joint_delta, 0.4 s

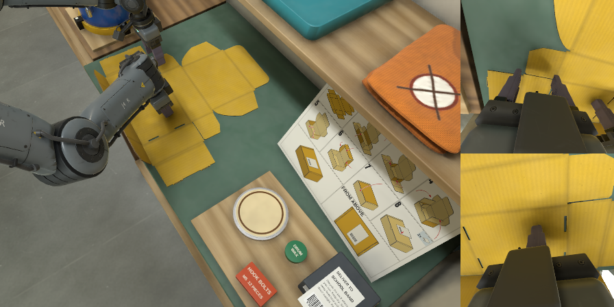R joints 26 10 -59 65 -35 -58 88, 455 -34 817, 21 1 -98, 0 -100 -1, 0. L joints 20 2 -8 57 -29 -71 35, 529 172 837, 5 -8 -100, 0 -100 8, 64. Torso joints 622. Base. Camera 264 -652 1638, 28 41 -87, 83 -56 -1

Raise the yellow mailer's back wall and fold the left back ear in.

R499500488487513511495500 L559500472384519559457500 T499 B500500500
